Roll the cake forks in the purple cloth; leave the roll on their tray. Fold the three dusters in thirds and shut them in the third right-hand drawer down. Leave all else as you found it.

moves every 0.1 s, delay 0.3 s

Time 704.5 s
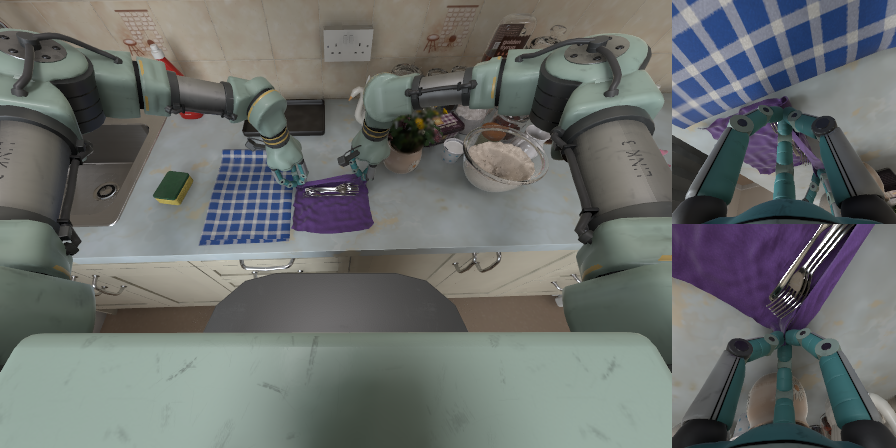C560 R522627363493600506483493598001t500493646i508505647m493505647e582541323 L476629358514599503482499598000t500505648i507496647m494498649e415539319 E500560

R502499494
hold
hold
R501499499
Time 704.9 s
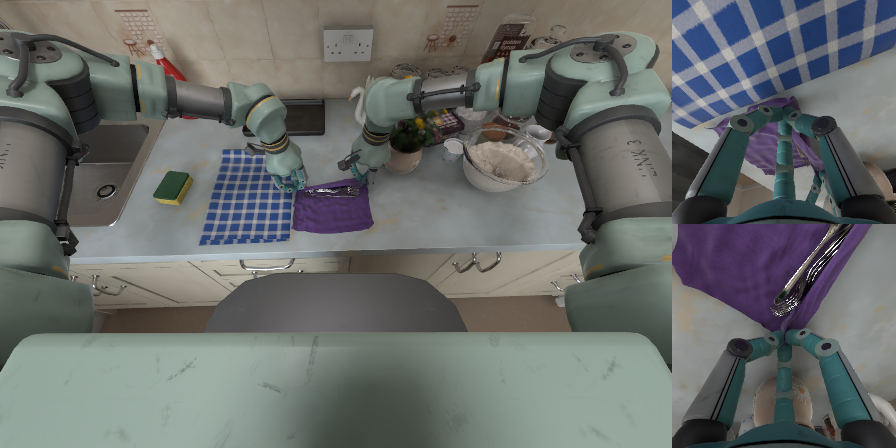C560 R522628360493600506482493598001t500493646i508505647m493505647e583541323 L475630355514599503483499599000t500505648i507496647m494498649e414539319 E500560

hold
L500499498
R501500497 L500500496
R501500494 L500500495
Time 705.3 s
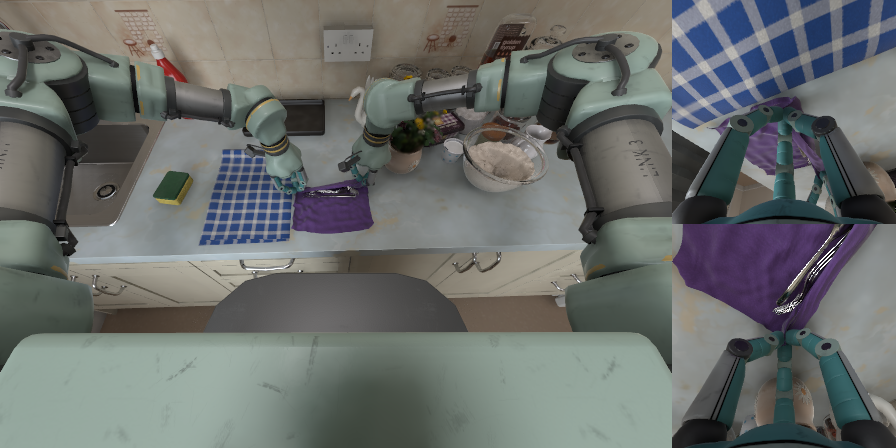C560 R522628359493600506482493598001t500493646i508505647m493505647e583541323 L475630354514599503483499599000t500505648i507496647m494498649e414539319 E500560

R501501493 L500501494
R501500492 L500501494
R501501492 L500501493
R501501492 L500501493
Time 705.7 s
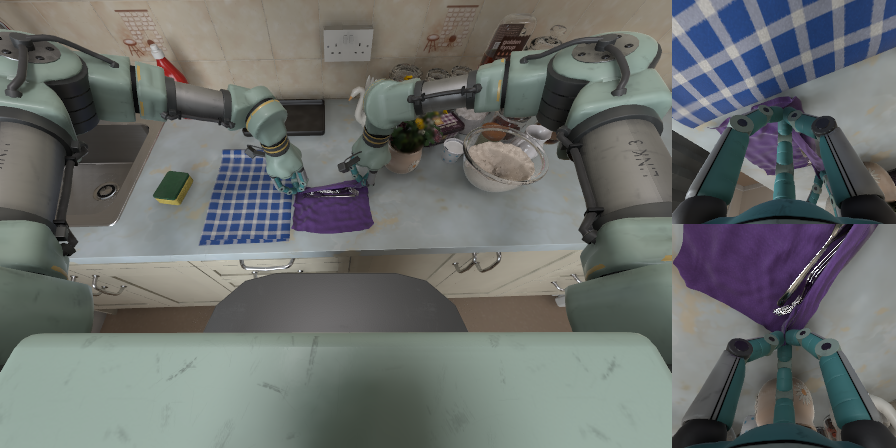C560 R522628358493600506482493598001t500493646i508505647m493505647e583541323 L476631353514599503483499599000t500505648i507496647m494498649e414539319 E500560

R501502492 L500501493
R501502492 L500501494
R501503492 L500502494
R501503493 L500502494
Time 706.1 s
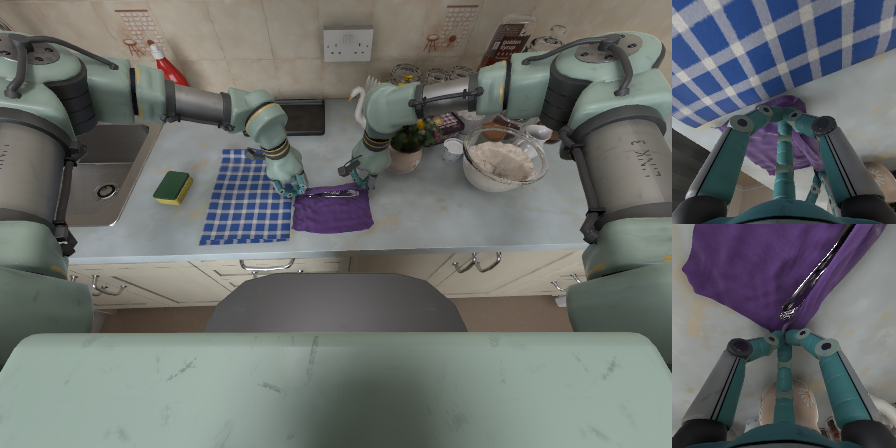C560 R522629356493600506483493598001t500493646i508505647m493505647e584541323 L476631352514599503483499599000t500505648i507496647m494498649e414539318 E500560

R501503493 L499502494
R501502493 L499501495
R501501494
hold
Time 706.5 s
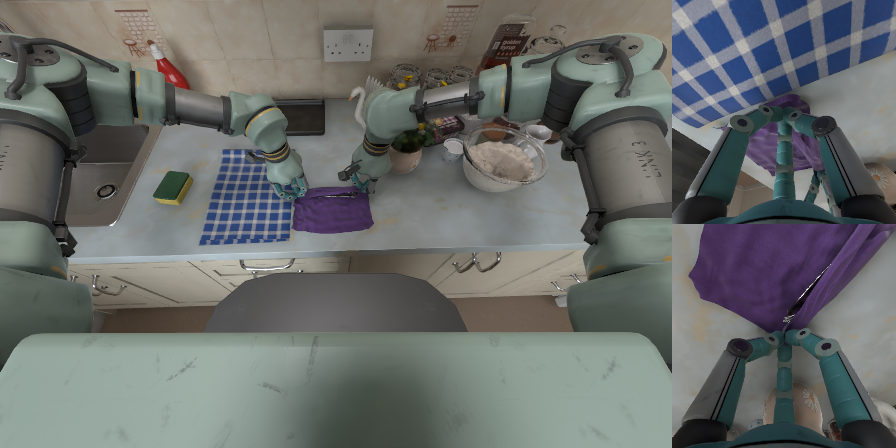C560 R522630354493600506483493598001t500493646i508505647m493505647e584541322 L476632350514599503483499599000t500505648i507496647m494498649e413540318 E500560

hold
R500499499
hold
hold
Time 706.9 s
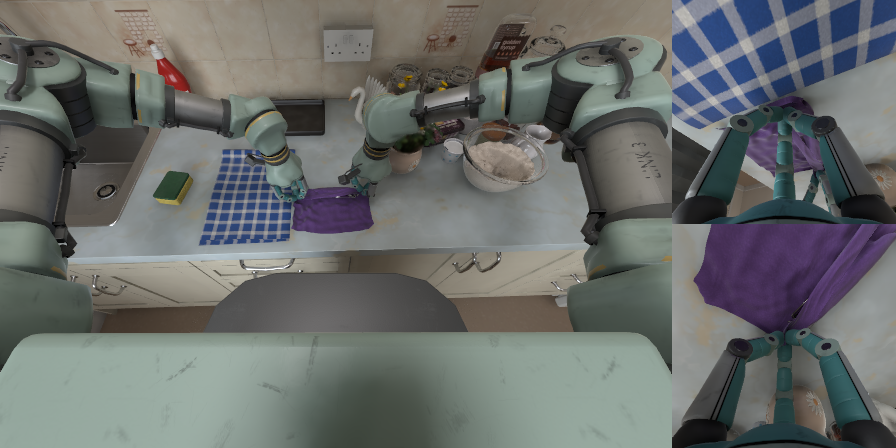C560 R523631353493600506483493598001t500493646i508505647m493505647e585541322 L476633350514599503483499599000t500505648i507496647m494498649e413540318 E500560

R500500497 L500499498
R501502496 L500500498
R501503494 L501501498
R501503495 L501502498
R500503495 L501502498
R500504495 L500502498
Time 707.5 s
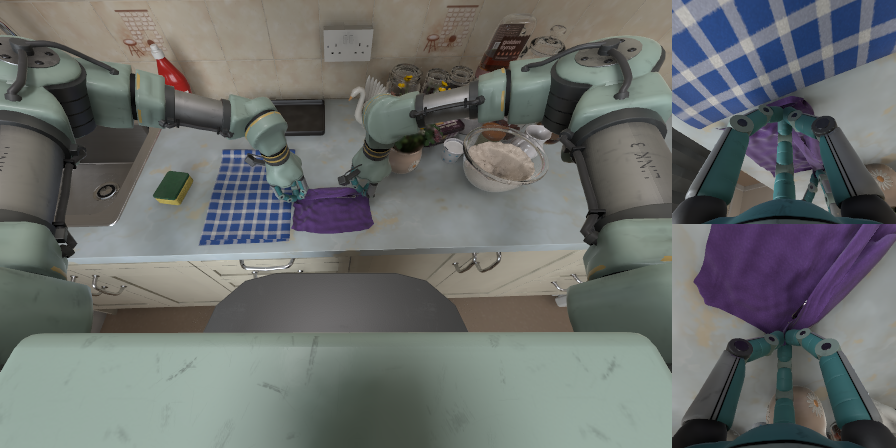C560 R523631352494600506483493598001t500493646i508505647m493505647e585542322 L476633349514599503483499599000t500505648i507496647m494498649e413540318 E500560

R501505495 L500502498
R501505495 L500502498
hold
hold
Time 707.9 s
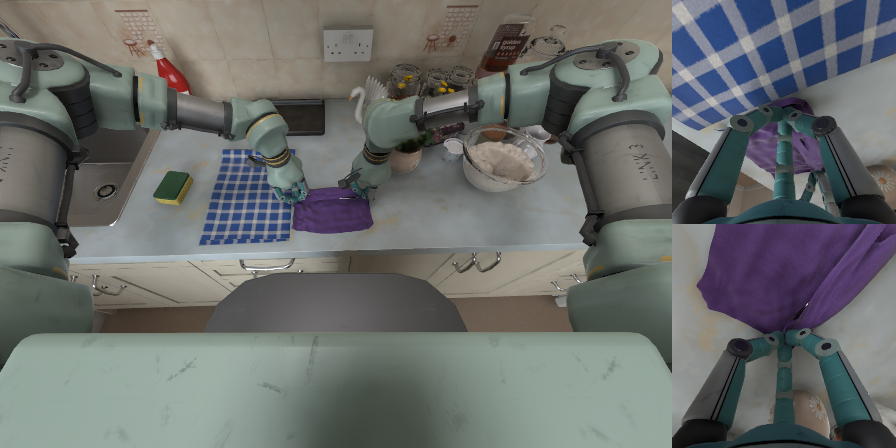C560 R522633351493600506482493598001t500493646i508505647m493505647e585543322 L476634349514599503483499599000t500505648i507496647m494498649e413541319 E500560

R501501498
hold
hold
R500499499500500500500
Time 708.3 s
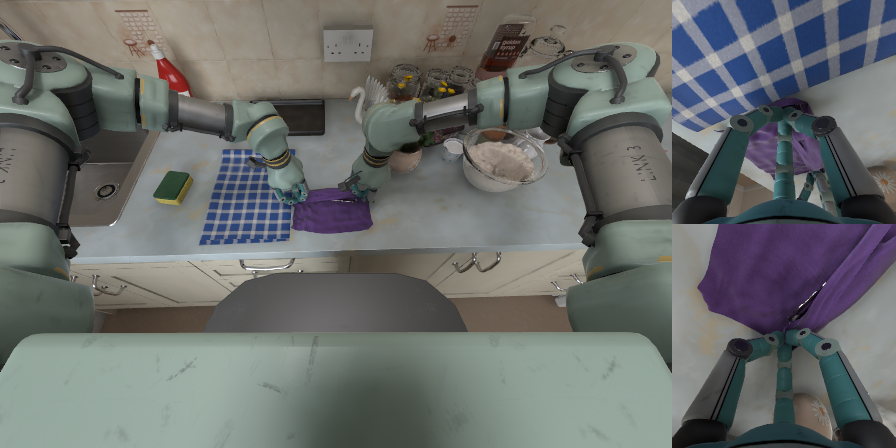C560 R522634350493600506483493598001t500493646i508505647m493505647e585543322 L476635349514599503483499599000t500505648i507496647m494498649e414541319 E500560

hold
hold
hold
R500499499
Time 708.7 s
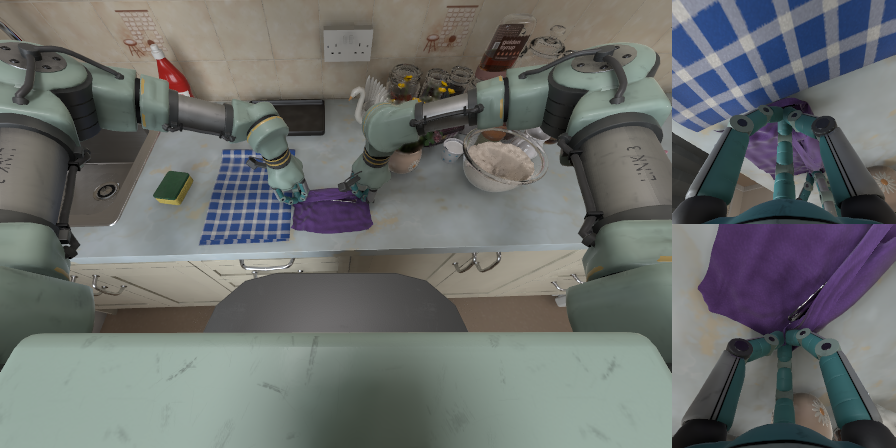C560 R522633350493600506483493598001t500493646i508505647m493505647e585543322 L476635349514599503483499599000t500505648i507496647m494498649e414541319 E500560

hold
hold
hold
hold
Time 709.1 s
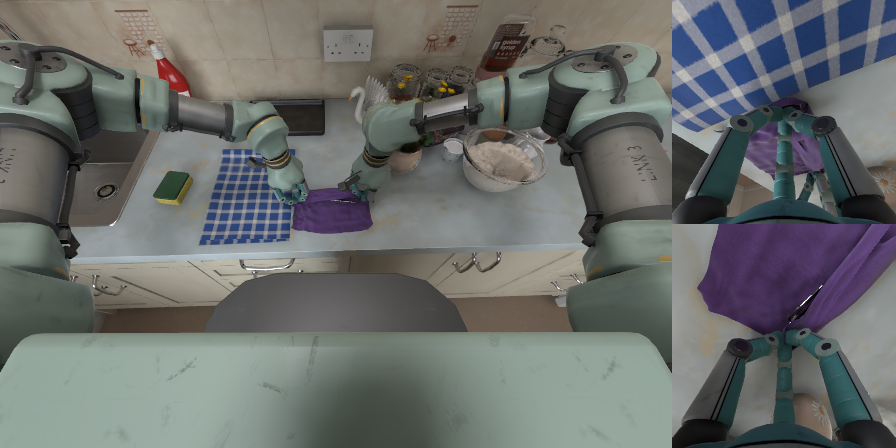C560 R522633350493600506483493598001t500493646i508505647m493505647e585543322 L476635349514599503483499599000t500505648i507496647m494498649e414541319 E500560

Rt500529478i464479465m535479465 Lt500469476i464521465m538520461
Rt500513490i480488484m519488484 Lt500486489i481512485m521510482
Rt500496499i500500497m499499497 Lt500506497i502500497m499498495
Rt500490500i506504499m493504499 Lt500512499i509495500m492493498
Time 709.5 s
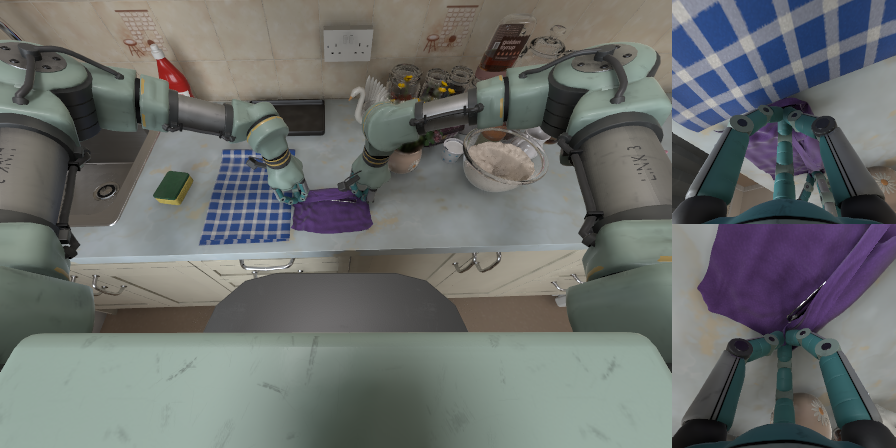C560 R522633350493600506483493598001t500493646i508505647m493505647e585543322 L476635349514599503483499599000t500505648i507496647m494498649e414541319 E500560

Rt500490501i507505500m492505500 Lt500513500i511494501m491491499
Rt500491501i508505501m492504501 Lt500508501i509495502m492492501
Rt500498500i503502501m497502501 Lt500502501i503498501m496497501
Rt500501500m500500501 Lm499500501
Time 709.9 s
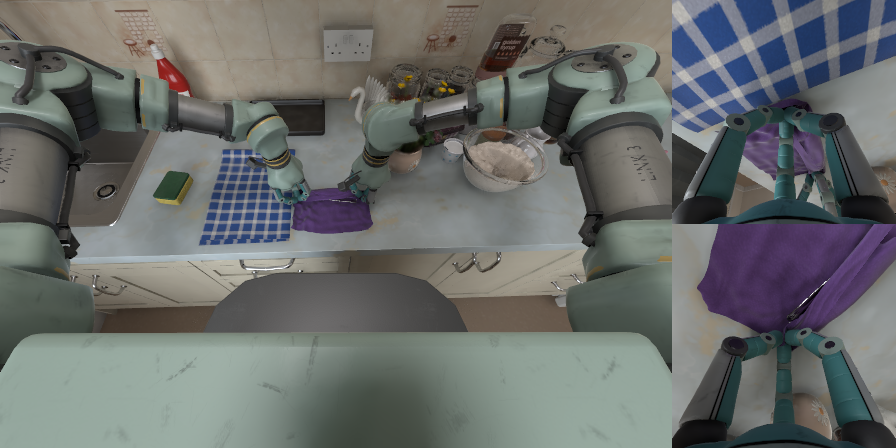C560 R522634350493600506483493598013t500485646i512507646m488507646e585543322 L476635349513599503483499599014t500516646i513493645m488493645e414541318 E500560

Lt500494498i493504497m507505497
Lt500487494i484510491m516510491
Ri500499500 Lt500486493i482510490m518510490
Lt500494497i492505496m508505496
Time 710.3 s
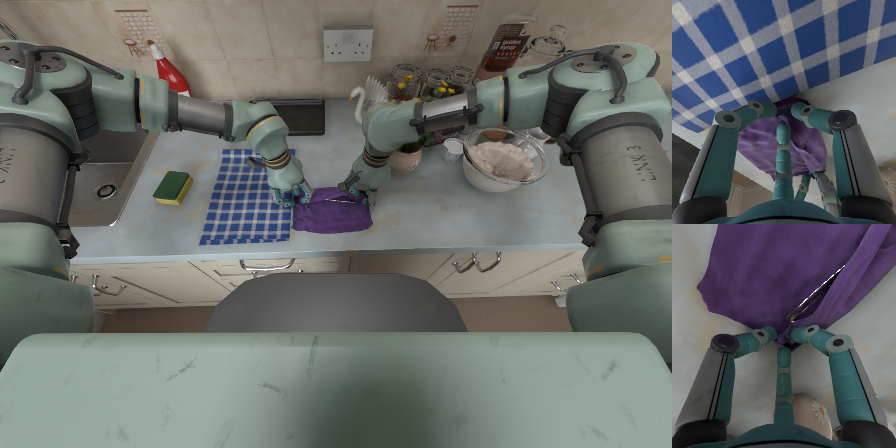C560 R522633350493600506483493598019t500483646i515509646m485509647e585543322 L476635349513599503483499599021t500518647i516491646m484491646e413541318 E500560

Lt500509504i509494505m491494505
Lm491494505
hold
hold
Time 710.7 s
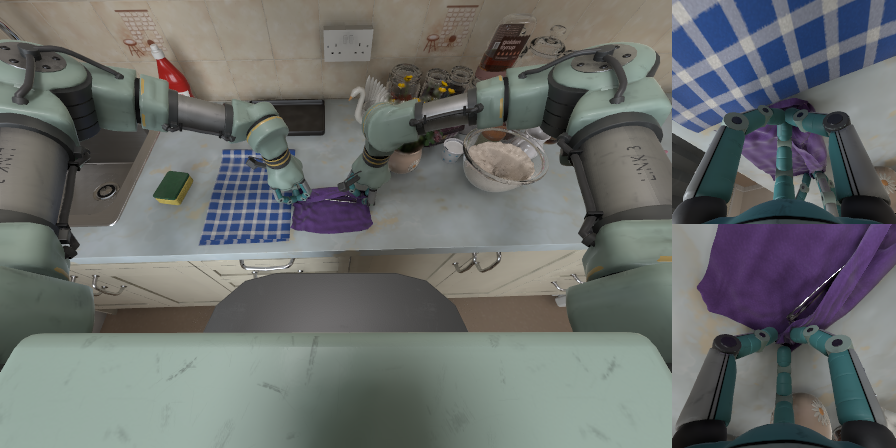C560 R522633350493600506483493598018t500483646i515508646m485509647e585543322 L476635349513599503483499599000t500509643i506497642m494497642e414541318 E500560

hold
R502495498 L500494498
R503492498 L500489498
R504488498 L499485498
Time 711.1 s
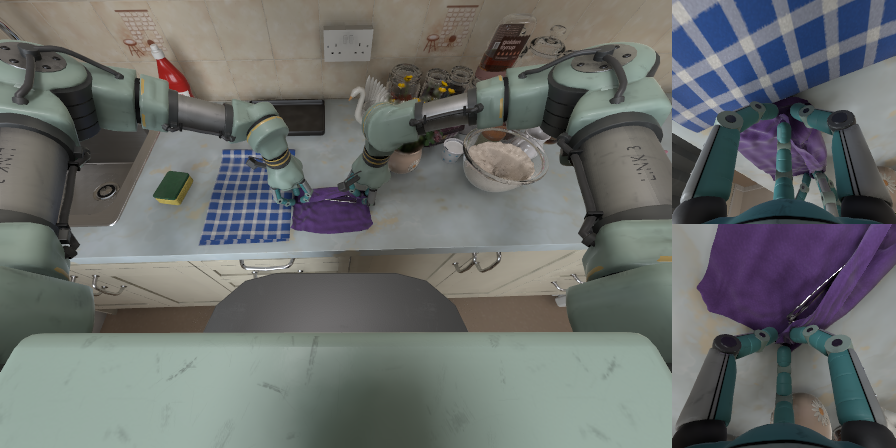C560 R522633350493600506483493598018t500483646i515508646m485509647e585543322 L476635349513599503483499599018t500517647i515492646m485492646e414541318 E500560

R503487498 L499485498
R503486498 L499485498
R502487498 L499485499
R502486498 L499485499
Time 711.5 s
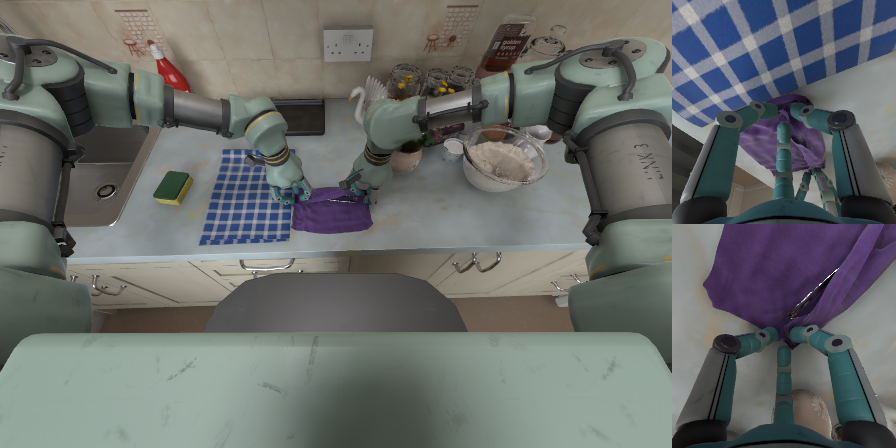C560 R523631350493600506482493598018t500483646i515508646m485509647e586541322 L476631349514599503483499599018t500518647i515491646m485492646e413539318 E500560

R502487498 L499486499
R502490498500500499500 L499490499
L500494499
hold
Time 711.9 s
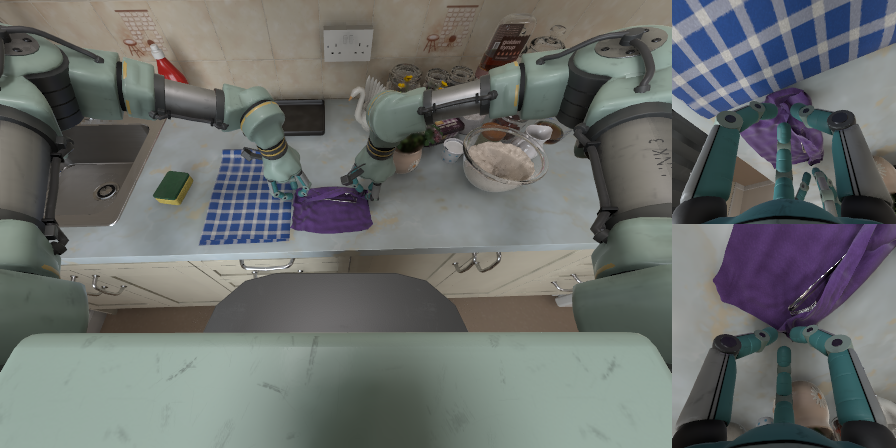C560 R524626350493600506483493598018t500483646i515508646m485509647e587538321 L475626349513599503483499599018t500518647i515491646m485492646e412536317 E500560

hold
hold
hold
R499499499
hold
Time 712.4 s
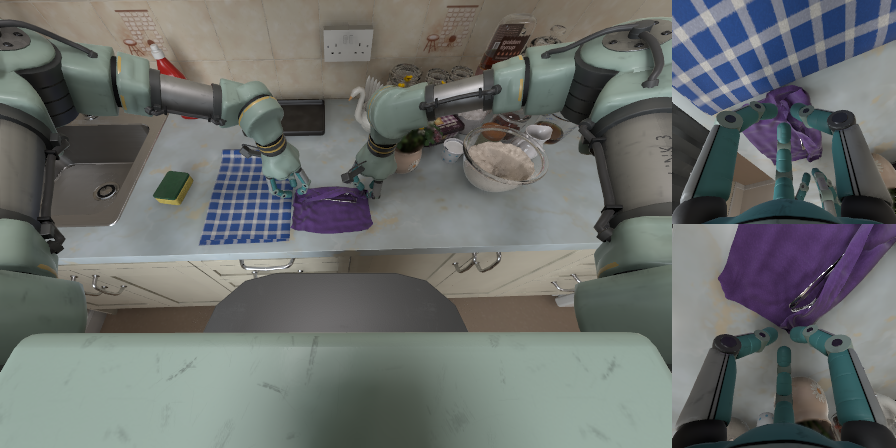C560 R524625350494600506483493598018t500483646i515508646m485509647e587537321 L475625349513599503483499599018t500518647i515491646m485492646e412535317 E500560

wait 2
R497498503t500496500i504503500m496502500 L500498496500499500500t500504500i504498500m496497500
R494497507500501500500t500492500i507504500m493504500 L501498493t500507500i506496500m494496500
R490496513500503500500i506504500 L501498490500498500500
R487495517500504499500 L501498487499498500500
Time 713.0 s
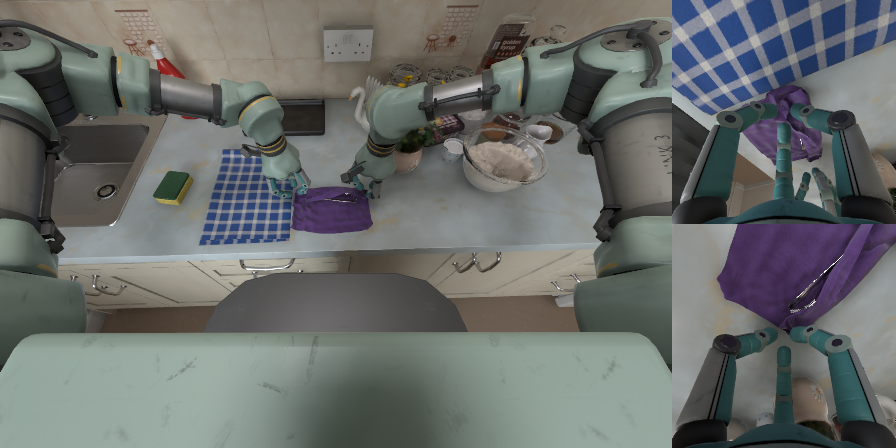C560 R524625350494600506483493598019t500482646i516509646m485509647e587537321 L475625349513599503483499599020t500518647i515491646m484491646e411535317 E500560

R485495520500504499500 L502497486499498500500
R484494520500504499500 L502497485499498500500
R484495520500504499500 L503497485499498500500
R485495520500505499500 L502498484499498500500
